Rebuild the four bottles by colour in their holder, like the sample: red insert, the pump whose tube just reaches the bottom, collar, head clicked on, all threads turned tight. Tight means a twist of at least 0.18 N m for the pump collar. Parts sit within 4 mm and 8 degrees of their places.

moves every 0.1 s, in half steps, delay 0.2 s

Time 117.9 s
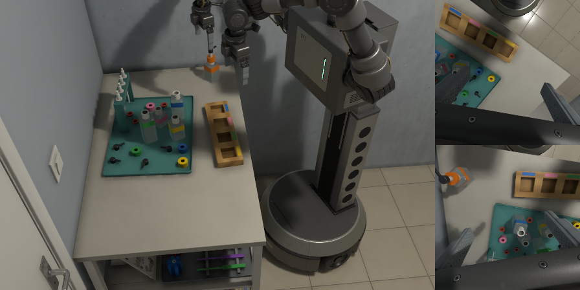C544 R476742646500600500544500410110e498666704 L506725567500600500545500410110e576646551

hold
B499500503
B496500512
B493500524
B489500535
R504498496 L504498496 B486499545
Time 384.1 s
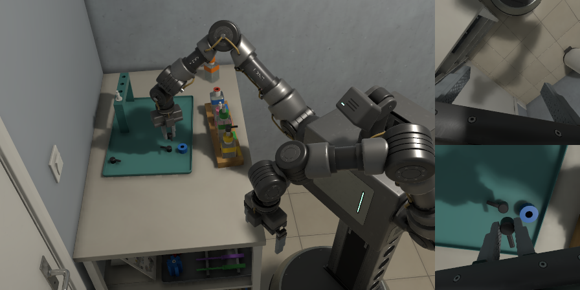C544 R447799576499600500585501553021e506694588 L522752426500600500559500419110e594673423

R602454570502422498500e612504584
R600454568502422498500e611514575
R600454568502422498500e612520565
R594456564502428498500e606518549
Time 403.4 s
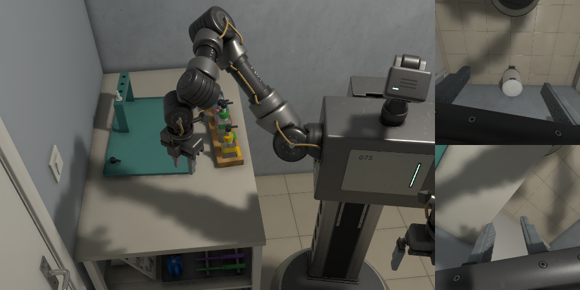C544 R470735466500600500585500448040e489661527 L608722384500600500600500492110e658642436

R500500502 B500500569
B500500564
B500500558
B500500552
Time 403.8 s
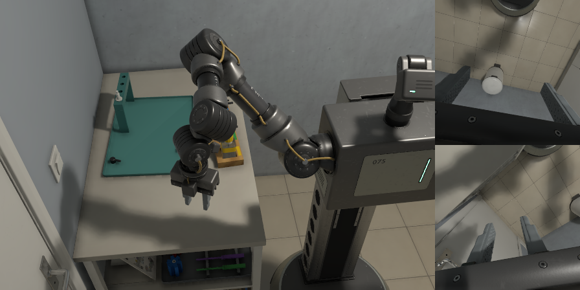C544 R482735432500600500595500470040e486662493 L636722387500600500599500516110e673642451

R500500502 B500500546
L498500500 B500500539
B500500533
R498500502 B500500525
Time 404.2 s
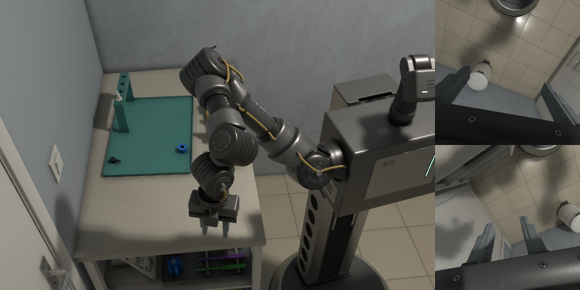C544 R493735415500600500599500484040e488662479 L651722391500600500595500530110e678642458

B500500517
R498498504 L498500500 B500500509
hold
hold
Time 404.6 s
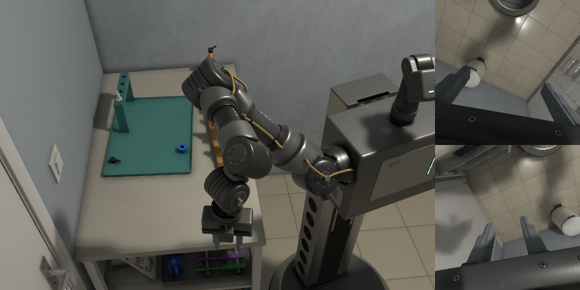C544 R500735406500600500600500492040e490662469 L660722395500600500593500538110e681643464

hold
hold
hold
hold
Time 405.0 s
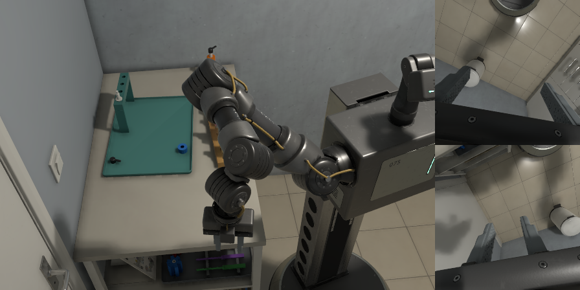C544 R500735406500600500600500492040e490662469 L660722395500600500593500538110e681643464

B496500495
B489500486
B481500474
R495498510 B473501463
L493496509 B465502452
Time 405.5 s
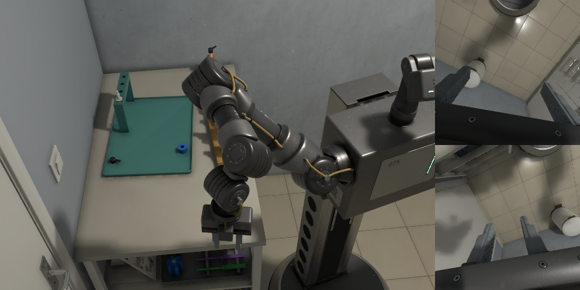C544 R498735409499600500600501491040e489662473 L658723395500600500593500536110e679643465

R495500510 B459502445
B454503439
B449503432
L502498502 B446504428
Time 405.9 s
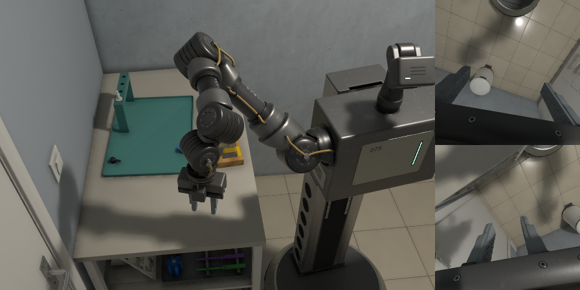C544 R479735446500600500597500475040e480662516 L635722406500600500598500521110e666643471

L502498502 B443504424
R501498506 B442504423
R502498504 B442504423
B443504423
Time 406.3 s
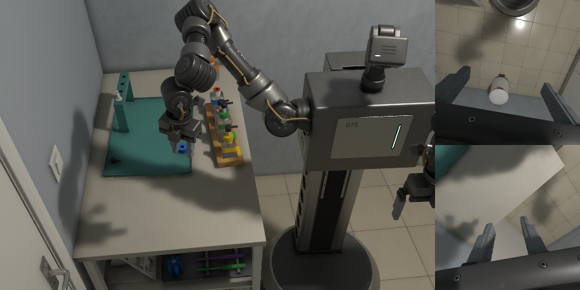C544 R465735493500600500590500456040e480662555 L610722422500600500600500501110e655643479

B446504428
B450504434
B455503439
B461503449
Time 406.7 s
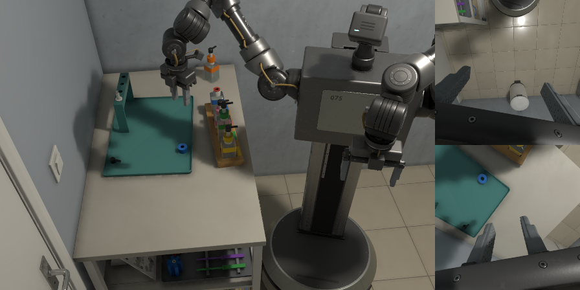C544 R461735551500600500577500436040e490662608 L585722450500600500598500478110e642643494

R501498492 B467502457
B474502467
L503502494 B482501478
B490501487
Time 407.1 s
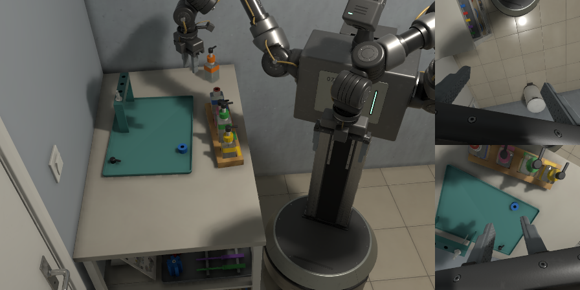C544 R467735593500600500565500424040e504662644 L572722472500600500592500462110e636643506

R499500490 L501502492
hold
hold
hold
